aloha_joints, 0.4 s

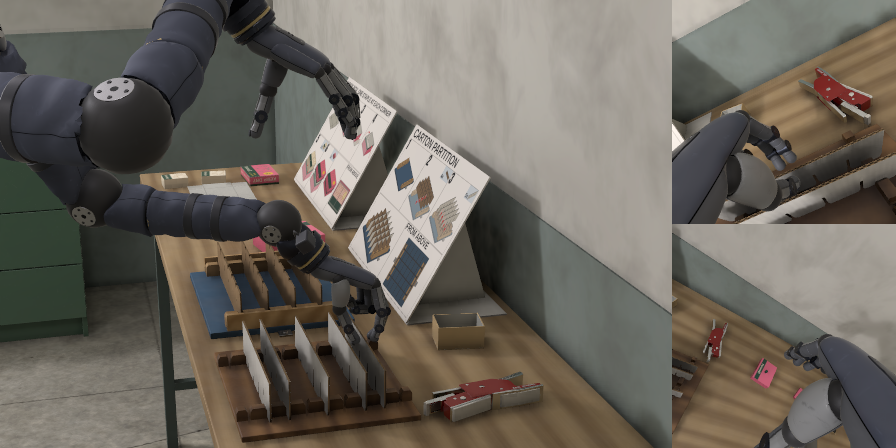R joints 87 27 -66 104 -123 101 -113, 558 -69 463, 0 0 -100, 100 0 0, 96, tips 15 -12 123, 21 106 124, 4 106 125, -13 107 122, -28 104 102. L joints 27 15 -28 70 12 -47 40, 657 166 72, 13 -24 -96, -98 -19 -8, 13, tips 15 -33 125, 23 -61 125, 6 -61 125, -10 -40 66, -21 -39 60. Torso joints 854. Base. Camera 509 -1454 789, 6 95 -31, 100 -7 -1
[0.477, 0.268, -0.487, 1.230, 0.215, -0.820, 0.701, 0.14, 0.015, -0.033, 0.125, 0.023, -0.061, 0.125, 0.006, -0.061, 0.125, -0.010, -0.040, 0.066, -0.021, -0.039, 0.060, 1.522, 0.472, -1.151, 1.823, -2.153, 1.760, -1.980, 1.00, 0.015, -0.012, 0.123, 0.021, 0.106, 0.124, 0.004, 0.106, 0.125, -0.013, 0.107, 0.122, -0.028, 0.104, 0.102, 0.854, 0.000, 0.000, 0.000]

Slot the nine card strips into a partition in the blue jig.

[0.475, 0.262, -0.488, 1.203, 0.210, -0.793, 0.698, 0.14, 0.015, -0.032, 0.125, 0.023, -0.061, 0.125, 0.006, -0.061, 0.125, -0.010, -0.040, 0.066, -0.021, -0.039, 0.060, 1.522, 0.472, -1.151, 1.823, -2.153, 1.760, -1.980, 1.00, 0.015, -0.012, 0.123, 0.021, 0.106, 0.124, 0.004, 0.106, 0.125, -0.013, 0.107, 0.122, -0.028, 0.104, 0.102, 0.854, 0.000, 0.000, 0.000]
